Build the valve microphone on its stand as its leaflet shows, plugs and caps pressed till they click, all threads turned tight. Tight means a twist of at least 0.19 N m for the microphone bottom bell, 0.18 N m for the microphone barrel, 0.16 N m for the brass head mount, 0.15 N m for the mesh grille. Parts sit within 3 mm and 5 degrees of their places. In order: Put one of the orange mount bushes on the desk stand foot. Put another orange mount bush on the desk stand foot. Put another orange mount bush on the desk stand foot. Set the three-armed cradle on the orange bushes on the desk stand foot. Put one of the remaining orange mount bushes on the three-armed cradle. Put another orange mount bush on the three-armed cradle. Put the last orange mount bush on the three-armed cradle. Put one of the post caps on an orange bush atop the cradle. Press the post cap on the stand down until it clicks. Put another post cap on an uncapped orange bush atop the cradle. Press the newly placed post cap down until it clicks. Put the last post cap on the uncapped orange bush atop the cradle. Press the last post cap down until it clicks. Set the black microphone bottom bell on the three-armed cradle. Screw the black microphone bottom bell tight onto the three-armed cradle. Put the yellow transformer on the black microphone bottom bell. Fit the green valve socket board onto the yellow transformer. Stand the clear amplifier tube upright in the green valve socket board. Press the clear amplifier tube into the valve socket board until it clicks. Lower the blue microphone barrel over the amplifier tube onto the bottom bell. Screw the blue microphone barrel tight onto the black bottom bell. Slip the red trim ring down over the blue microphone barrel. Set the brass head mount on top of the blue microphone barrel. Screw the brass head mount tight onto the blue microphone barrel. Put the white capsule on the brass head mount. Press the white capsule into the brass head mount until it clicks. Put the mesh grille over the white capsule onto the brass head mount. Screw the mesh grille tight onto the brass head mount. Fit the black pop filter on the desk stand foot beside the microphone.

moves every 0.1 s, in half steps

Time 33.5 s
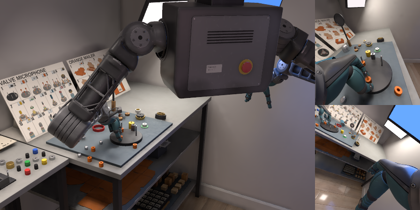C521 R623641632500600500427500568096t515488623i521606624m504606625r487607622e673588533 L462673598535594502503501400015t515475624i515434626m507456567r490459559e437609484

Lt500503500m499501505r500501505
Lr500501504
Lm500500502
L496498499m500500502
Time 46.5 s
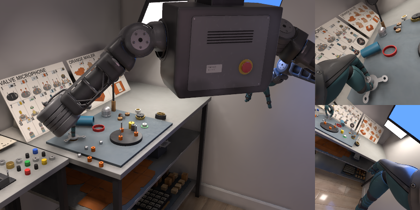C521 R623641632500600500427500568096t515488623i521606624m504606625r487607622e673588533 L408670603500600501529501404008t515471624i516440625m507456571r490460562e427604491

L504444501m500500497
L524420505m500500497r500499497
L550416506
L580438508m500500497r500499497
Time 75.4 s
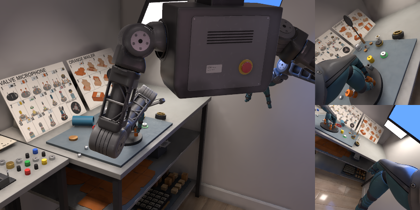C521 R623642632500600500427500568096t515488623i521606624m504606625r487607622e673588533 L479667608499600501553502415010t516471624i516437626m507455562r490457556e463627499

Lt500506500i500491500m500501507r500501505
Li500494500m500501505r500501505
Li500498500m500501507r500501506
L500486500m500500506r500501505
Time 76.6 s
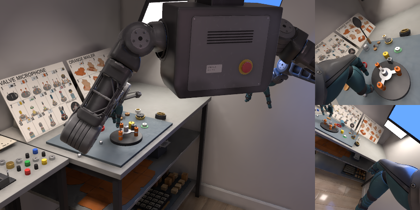C521 R623641632500600500427500568096t515488623i521606624m504606625r487607622e673588533 L454657598499600501539501408019t515476624i515430625m507456574r490460566e444616487

L408548464500516500500e442436451
L428560470500516500500e461452465
L454556482500512500500
L477540491500506500500
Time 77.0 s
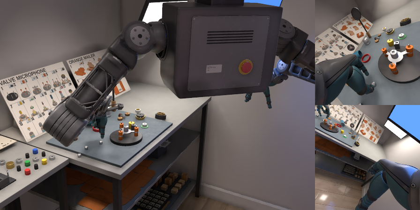C521 R623642632500600500427500568096t515488623i521606624m504606625r487607622e673588533 L441667593500600501529501404019t515476624i515430625m507456574r490460566e435606480

L492520497
L498506499
L500500500500500500500
hold
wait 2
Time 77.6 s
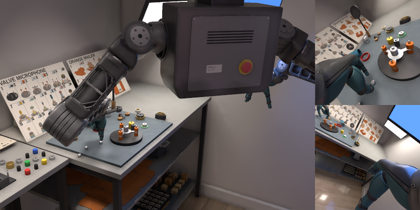C521 R623641632500600500427500568096t515488623i521606624m504606625r487607622e673588533 L441669593500600501529501404019t515476624i515430625m507456574r490460566e435605480

L502516501
L502532501
L502538501498500499500
L502530501
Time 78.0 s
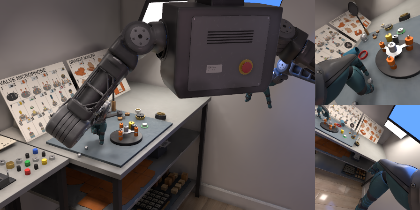C521 R623641632500600500427500568096t515488623i521606624m504606625r487607622e673588533 L441675593500600500529500404019t515476624i515430625m507456574r490460566e437607480

L500518500
L500508500
hold
hold
Lt499495500i499503500
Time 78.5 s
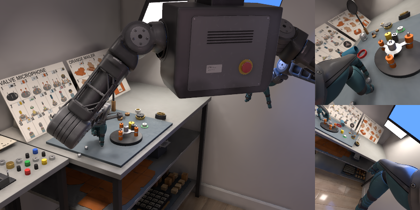C521 R623641632500600500427500568096t515488623i521606624m504606625r487607622e673588533 L441676593500600500529500404018t515476624i516430625m507456574r490460566e437608481

hold
Lt500496500i500504500
Lt500496500i500504500
Lt500496500i500505500
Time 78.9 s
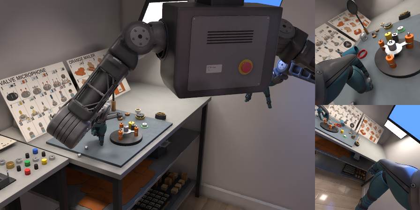C521 R623641632500600500427500568096t515488623i521606624m504606625r487607622e673588533 L441676593500600500529500404011t515470624i515433625m507456574r490460566e437608481

Li500505500
Lt500497500i501506500
Lt500496500i501507500
Li501507499
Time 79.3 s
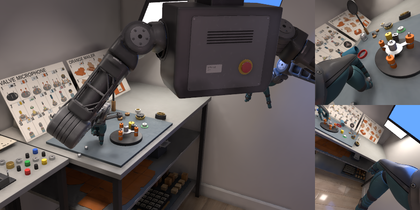C521 R623641632500600500427500568096t515488623i521606624m504606625r487607622e673588533 L441676593500600500529500404005t515466624i515437626m507456574r490460566e437608481

Lt500496500i501508499
Lt500499500i500504499
Lt500495499i501508498m499500499r500500499
Lt501491497i502512496m500500497r500500497
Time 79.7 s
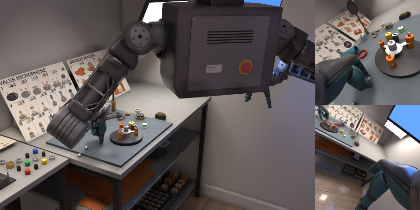C521 R623641632500600500427500568096t515488623i521606624m504606625r487607622e673588533 L441676593500600500529500404003t515465625i515439626m506456574r490460565e437608481

Lt501489496i502513496
L501498498m500500497r500500497
L501476498500498500500t501489496i502513496m500500497r500500497
L502448501500492500500m500500497
